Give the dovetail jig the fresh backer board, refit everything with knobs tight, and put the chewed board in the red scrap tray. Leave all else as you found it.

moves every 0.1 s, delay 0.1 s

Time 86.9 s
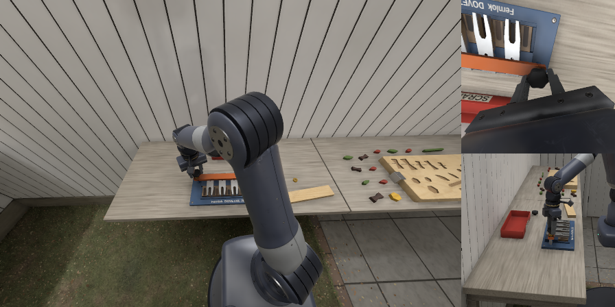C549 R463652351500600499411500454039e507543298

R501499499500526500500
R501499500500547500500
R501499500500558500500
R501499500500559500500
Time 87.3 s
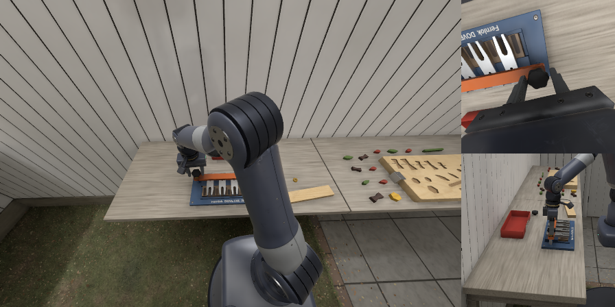C549 R463652351500600499400500501049e507543298

R501499499500560500500
R501499499500561500500
R501500499500559500500
R501500500500558500500
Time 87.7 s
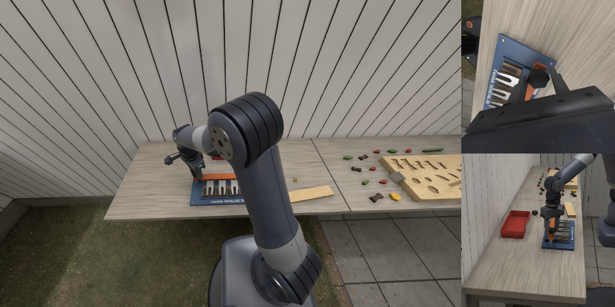C549 R463652351500600499438501578049e507543298

R501499500500560500500
R501499500500560500500
R501499499500560500500
R501499499500561500500
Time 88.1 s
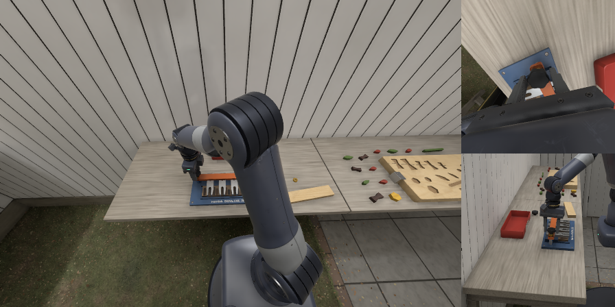C549 R463652351501600499522500598049e507543298

R502499499500560500500
R502500500500559500500
R501500500500559500500
R501499500500559500500
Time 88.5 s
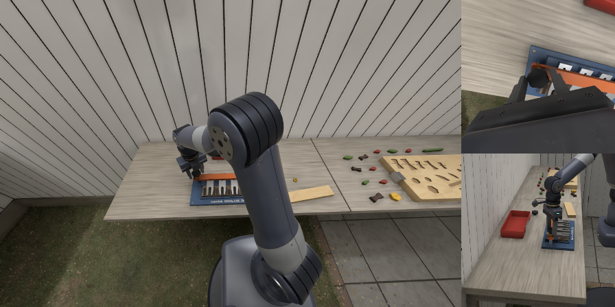C549 R463652351501600499590500544049e507543298

R501499499500559500500
R501499499500559501500
R501499499500560500500
R501499500500560500500
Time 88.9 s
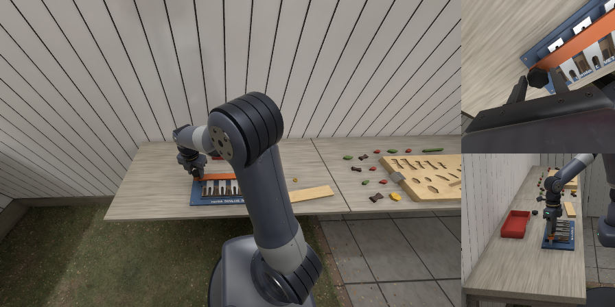C549 R463652351500600499591499458049e507543298

R501500500500559500500
R501500499500559500500
R501499499500559500500
R501499500501560500500
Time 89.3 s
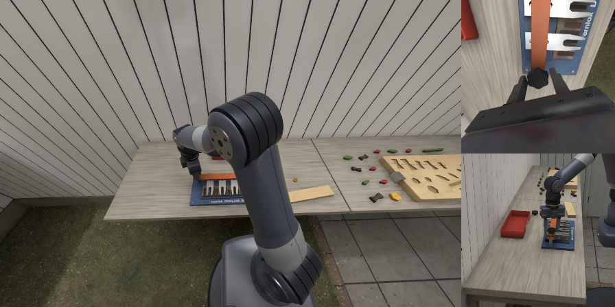C549 R463652351501600499525499403049e507543299

R501499500501560500500
R501499499500555500460
R501499499500535500460
R501499500500510500460
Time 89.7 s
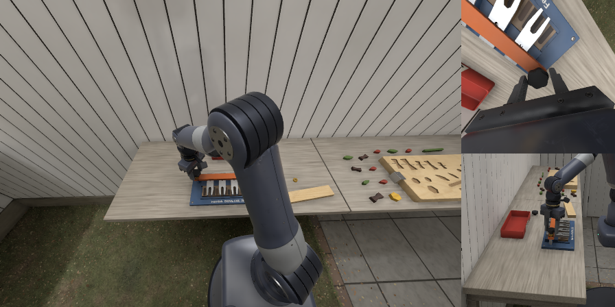C549 R463652351501600499445500417043e507543298

R501499499500478500460
R501499499500453500500
R501499499500443500500
R501499499500441500500
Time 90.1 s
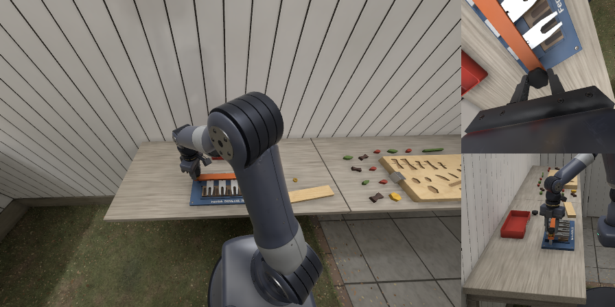C549 R463652351501600500483500401039e507543298

R501499499500440500500
R501499499500439500500
R501498499500440500500
R501498499500441500500
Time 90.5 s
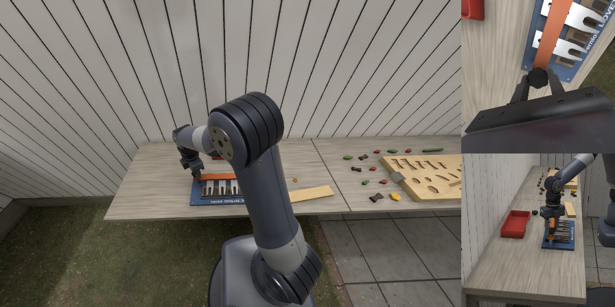C549 R463652351501600500567499425039e507543298

R501498499500440500500
R501498499500440500500
R501498499500441500500
R501498499500441500500
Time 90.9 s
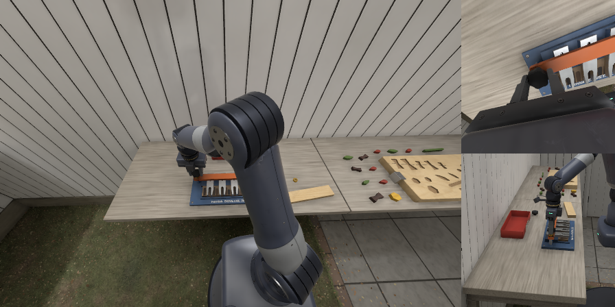C549 R463652351500600500600500505039e507543298

R501498499500440500500
R501498499500441500500
R501497499500440500500
R501497499500440500500
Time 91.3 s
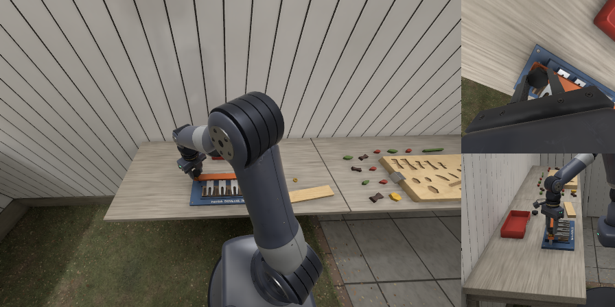C549 R463652351500600499559500581039e507543298

R501497499500440500500
R501497499500441500500
R501497499500440500500
R501497499500439500500
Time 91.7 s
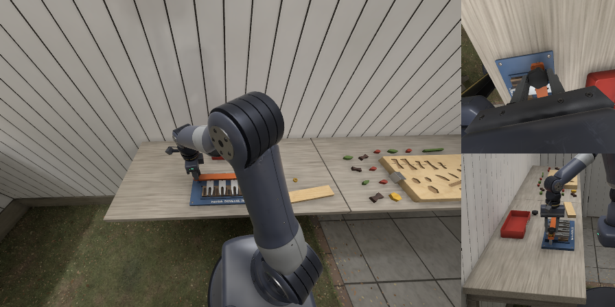C549 R463652351500600499474501597039e507543298

R501497499500439500500
R501496499500440500500
R501496499500440500500
R501497499500439500500
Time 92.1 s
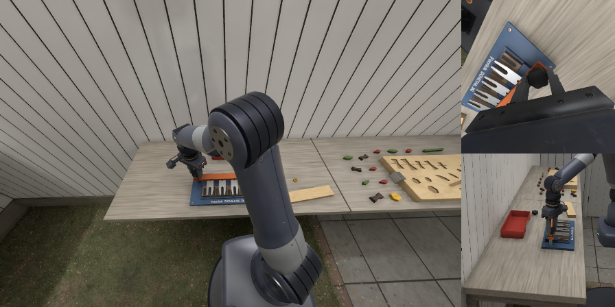C549 R463651351501600499408501539039e507543298

R501499500500441500500
R501499500500445501500
R501499499500465501500
hold
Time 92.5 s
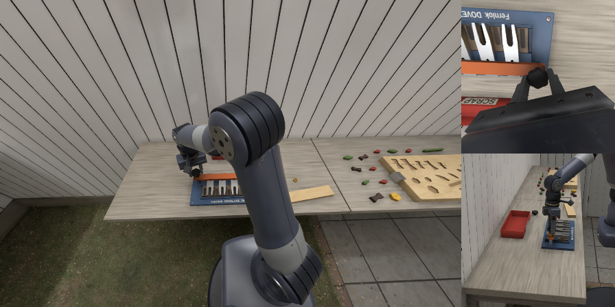C549 R463651351500600499409500458039e507542298

hold
hold
R501493500
R500488500500501500500
R495491503500508500500
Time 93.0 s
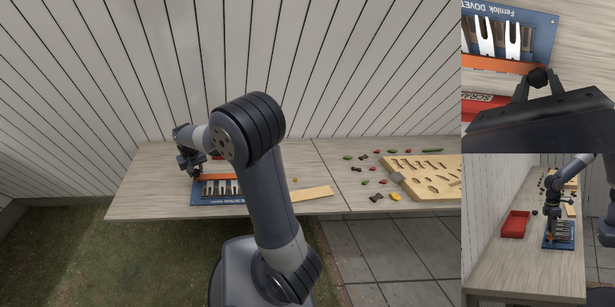C549 R463650350500600499411500455039e507542298

R489499507500517500500
R479509513500529500500
R470517517500541500500
R465522520500547500500
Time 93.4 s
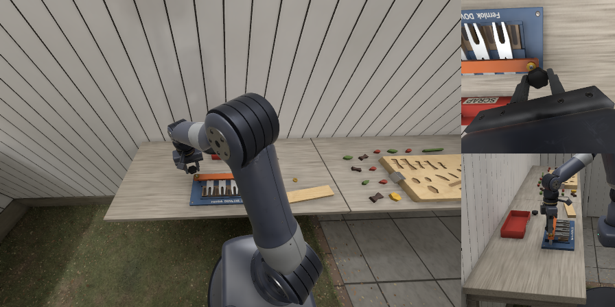C549 R457649354500600499402500479039e504545300

R464523521501550500500
R466522520501548500500
R469522518500544501500
R479524513500530501500
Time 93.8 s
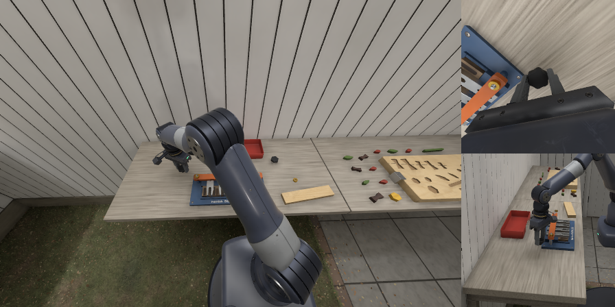C549 R442659363501600499412502548039e492558310

R490523505501514501500
R497519501501505501500
R500512500
R501506499
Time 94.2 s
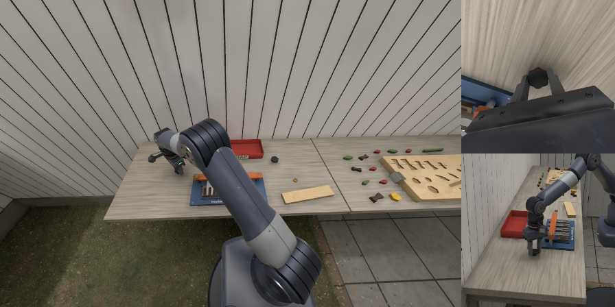C549 R436669367500600500430500571039e486567314

R501502499500500500500
hold
hold
R501502499500500500516
hold
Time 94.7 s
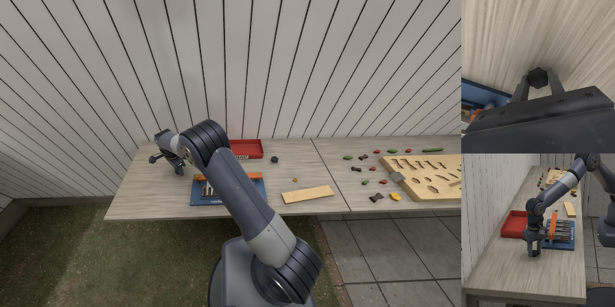C549 R436670367500600499430501572039e486567315

hold
hold
hold
hold
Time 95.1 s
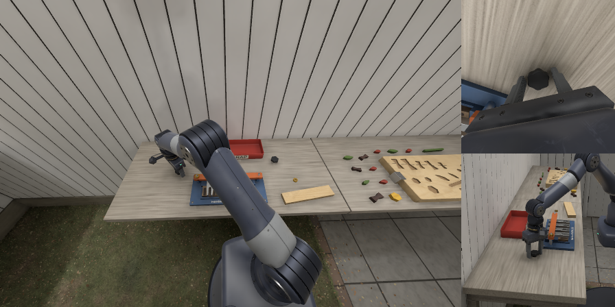C549 R436671367501600499430501572055e486568315

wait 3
R501494499
R501487499
R501475499
R503465498500502500497
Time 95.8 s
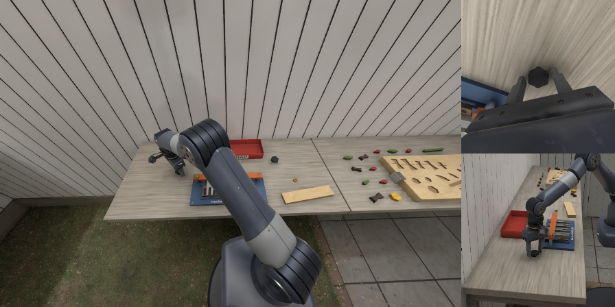C549 R436668367500600499430501572055e487566314

R510459495500507500500
R519460490500513500494
R529472483500522500500
R538485477500530500494
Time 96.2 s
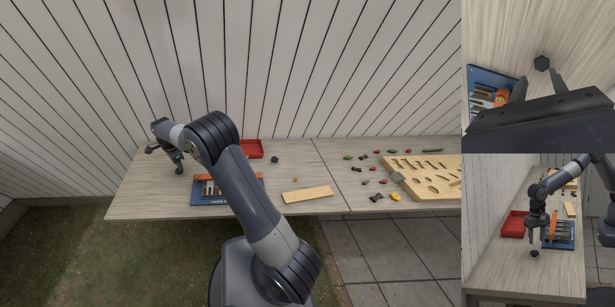C549 R440653365500600500438500578046e492557309

R542497475500532500500
R541503476500531500497
R533509481499525500500
R524513486499518500500
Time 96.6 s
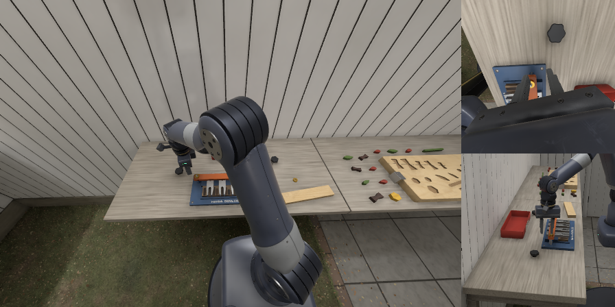C549 R456650354500600500479500598037e503545301

R513514492500510499500
R506511497500504499464
R503507499
hold
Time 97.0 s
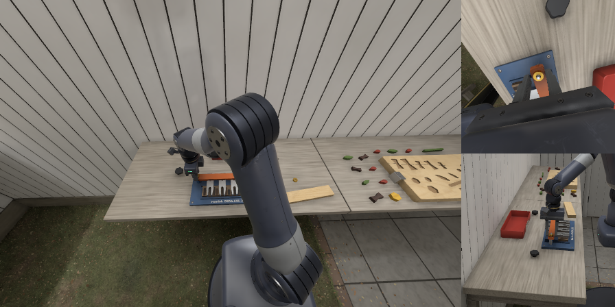C549 R463655351501600500497500600028e505544300

hold
hold
hold
R501494500
R501488500
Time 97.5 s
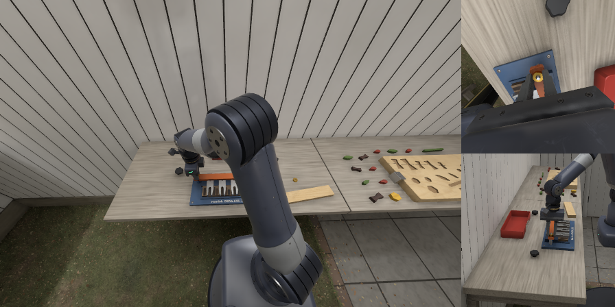C549 R463656351501600499497501600021e505544300

R500480499
R499478499
R493487499
R485499499
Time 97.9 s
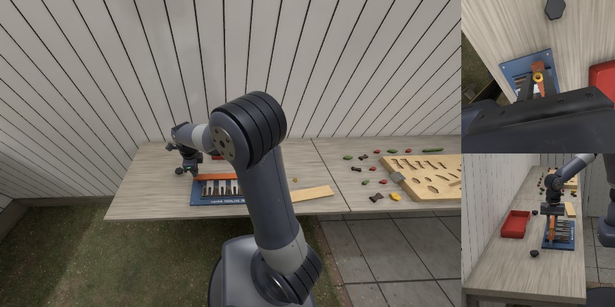C549 R462648351501600500497500600021e507542297

R475513498
R467522499
R462527498
R460529498
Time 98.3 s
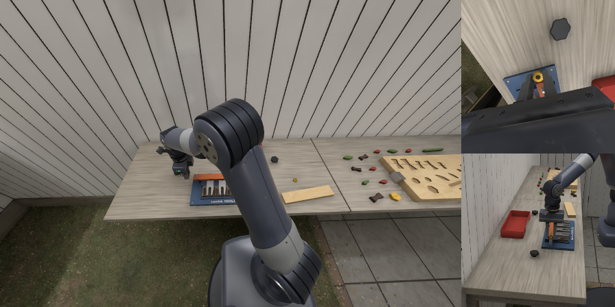C549 R450655350501600499497501600021e500547300

R461527498
R466524498
R476519498
R486515499
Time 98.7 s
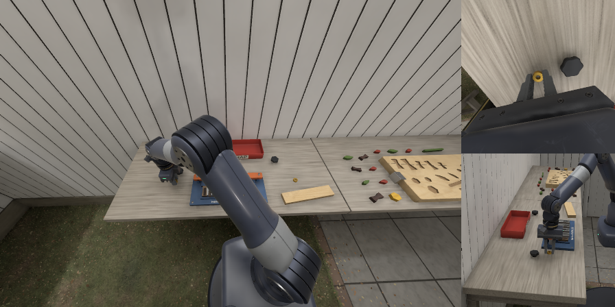C549 R434667350501600499497501600021e487558305

R494511499
R499509499
R501505500
hold
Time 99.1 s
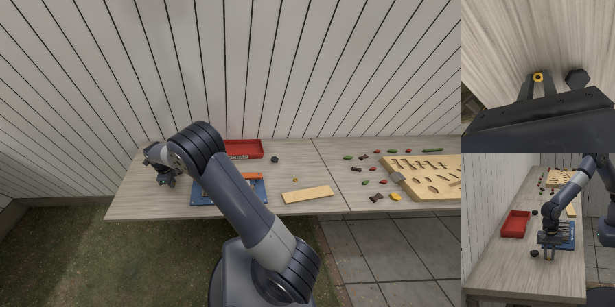C549 R431671350501600500497500600021e483562306

hold
R501502500500500500515
hold
hold
hold
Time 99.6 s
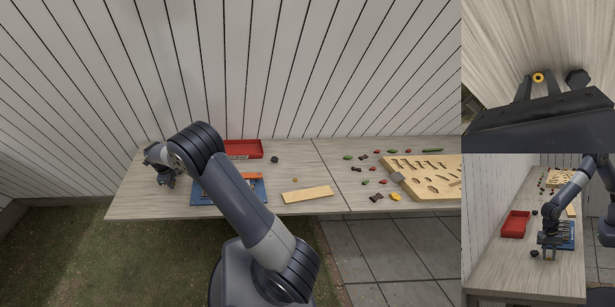C549 R431672350501600499497501600035e483562306

hold
hold
R502494500
R504486500
R509474500
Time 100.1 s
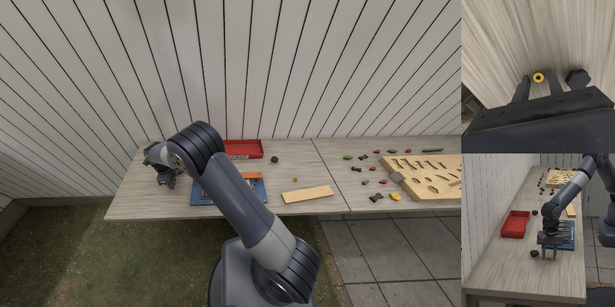C549 R431671350501600499497501600036e484562306

R516465500500500501503
R530467500
R543474501500500500500
R550485502
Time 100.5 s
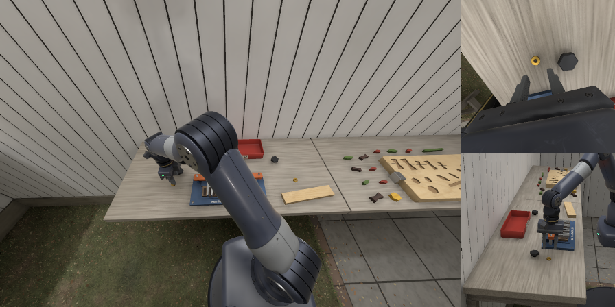C549 R439659350500600500497500600039e492553302

R553492502
R554496501
R555496501500500499503
R554496502
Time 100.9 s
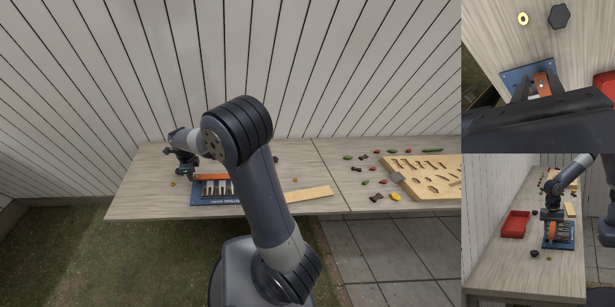C549 R461654350500600499497501600039e505544299

R554496502500500500503
R554496501
R552497501
R544497501500500499500
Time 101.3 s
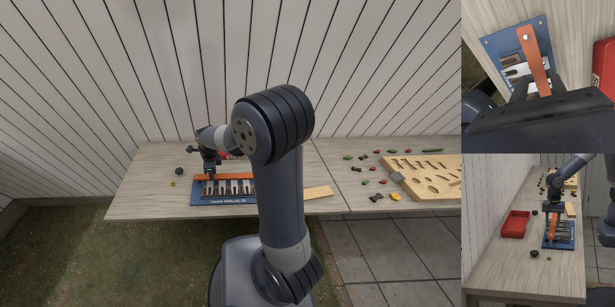C549 R484653351499600499497501600044e517538296

R535499501
R520507501
R509515500
R503517500
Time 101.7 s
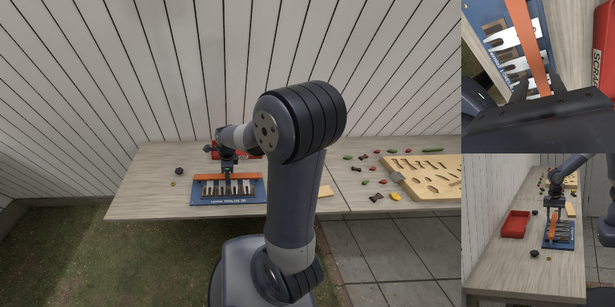C549 R498653351500600499497501600044e523536295

R501514500
R500508499
R500502499
hold
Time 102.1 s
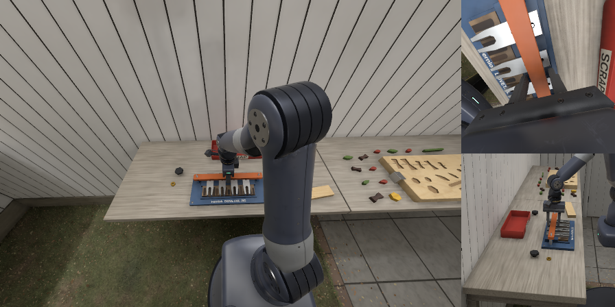C549 R499659351500600499497501600044e522538299

R501499500500500500460
R501499500500500500460
R501499499500500500463
hold
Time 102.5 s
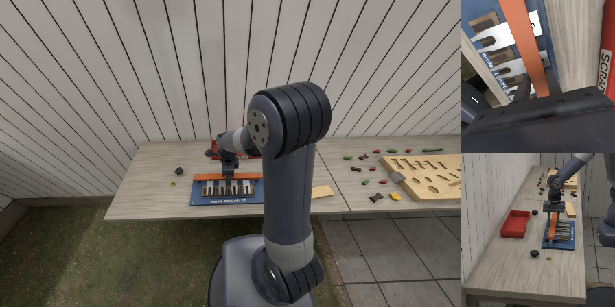C549 R499659351500600499497501600030e522538299

hold
hold
R501494500
R501488500
R500482500
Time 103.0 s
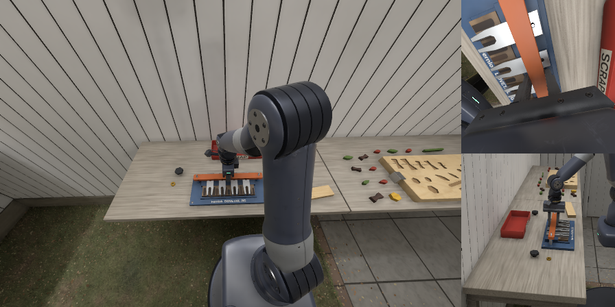C549 R499659351500600499497501600030e522538298

R500478500
R501476500
R501477501
R500489508
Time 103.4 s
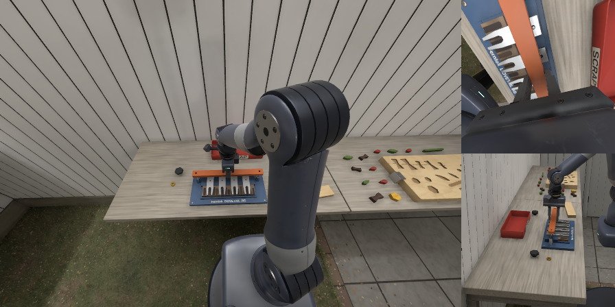C549 R499650351500600499497501600030e524536293

R500503516
R500518526
R499527534
R499531537
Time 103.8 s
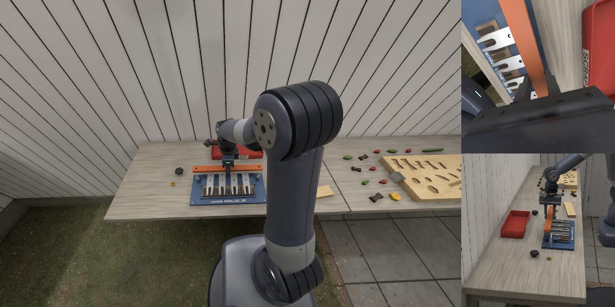C549 R499651358500600499497501600030e523538299

R500531535
R501529524
R501526511
R500518503
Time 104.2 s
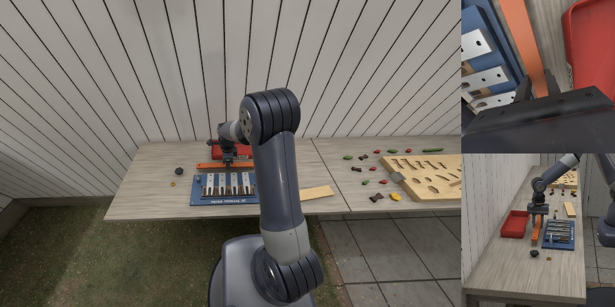C549 R499665372500600498497502600030e519548314

R500511500
R501504499
hold
hold
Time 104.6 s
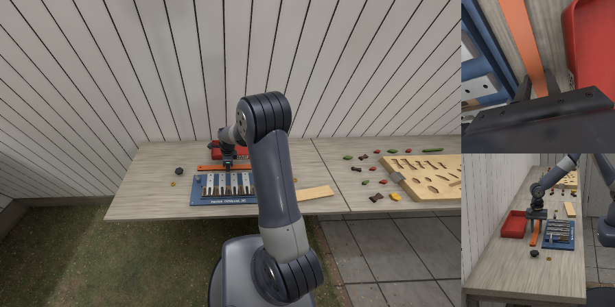C549 R499671373500600499497501600030e518551318

R501502498500500500514
hold
hold
hold
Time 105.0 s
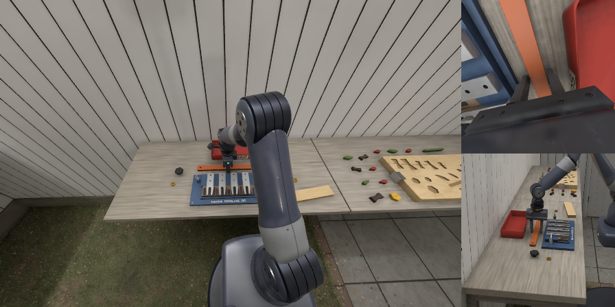C549 R499672373500600499497501600044e518551318

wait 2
R501494500
R501485499500501500500
R500472496500506500500
R498462491500514500500
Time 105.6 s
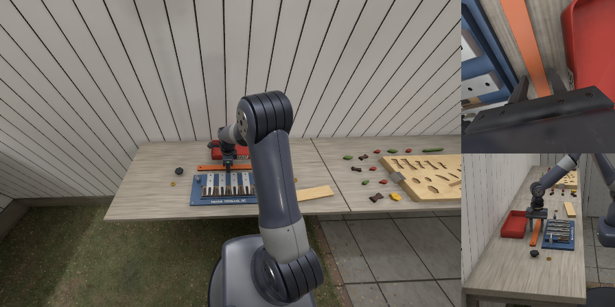C549 R499669373500600499498501600044e518550317

R496464482500528500500
R496474474500541500500
R495485470500548500500
R494495469500549500500
